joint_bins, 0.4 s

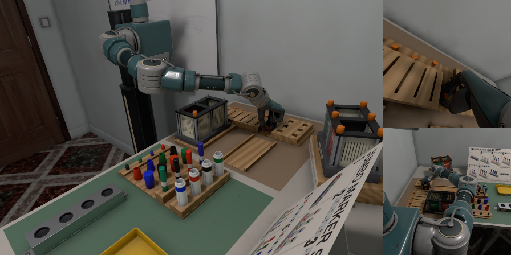R joints 79 15 -91 58 107 -51 -42, 648 73 22, 0 0 -100, 26 97 0, 9, tips 15 33 125, 24 58 126, 6 58 126, -10 40 66, -21 39 59. Torso joints 649. Base. Camera 1055 -723 490, -64 62 -46, 72 69 -8

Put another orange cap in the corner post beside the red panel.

133 130 130 133 127 124 133 0 129 129 128 128 127 128 128 127 128 128 128 125 128 128 126 128 128 128 128
